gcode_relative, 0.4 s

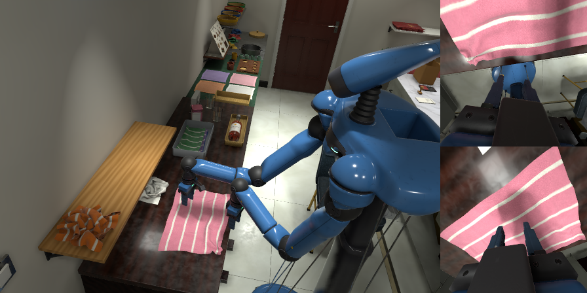R 623 -188 87, 0 0 -100, -40 -92 0, 42. L 385 -81 86, 0 0 -100, -40 -91 0, 42. Base. Camera 427 987 1247, 4 -82 -57, -99 -10 7

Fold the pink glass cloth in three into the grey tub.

M100 (base) -1.4 -84.0 6.6
